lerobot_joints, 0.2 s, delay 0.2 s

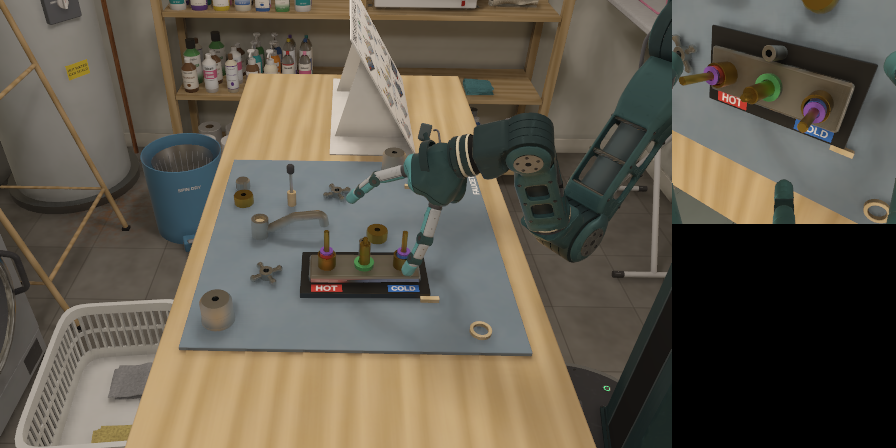R joints -48 27 123 -48 -95 -156, 476 243 115, 43 -4 -90, -90 9 -44, 148, tips 0 -84 153, 72 42 153, -72 42 153. Torso joints 637. Base. Camera 390 1001 680, 19 -78 -60, -97 -25 1
{"j1.pos": -48.1, "j2.pos": 27.0, "j3.pos": 122.9, "j4.pos": -47.6, "j5.pos": -94.8, "j6.pos": -155.9, "grip.pos": 100, "thumb_x.pos": 0.0, "thumb_y.pos": -83.8, "thumb_z.pos": 152.6, "index_x.pos": 72.2, "index_y.pos": 41.7, "index_z.pos": 152.7, "middle_x.pos": -72.3, "middle_y.pos": 41.8, "middle_z.pos": 152.8, "t1.pos": 637.4, "forward.pos": 0.0, "left.pos": 0.0, "turn_left.pos": 0.0}

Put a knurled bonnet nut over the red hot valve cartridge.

{"j1.pos": -46.6, "j2.pos": 31.3, "j3.pos": 123.5, "j4.pos": -47.1, "j5.pos": -97.8, "j6.pos": -159.9, "grip.pos": 100, "thumb_x.pos": 0.0, "thumb_y.pos": -83.9, "thumb_z.pos": 152.6, "index_x.pos": 72.7, "index_y.pos": 42.0, "index_z.pos": 152.5, "middle_x.pos": -72.1, "middle_y.pos": 41.2, "middle_z.pos": 153.0, "t1.pos": 637.4, "forward.pos": 0.0, "left.pos": 0.0, "turn_left.pos": 0.0}
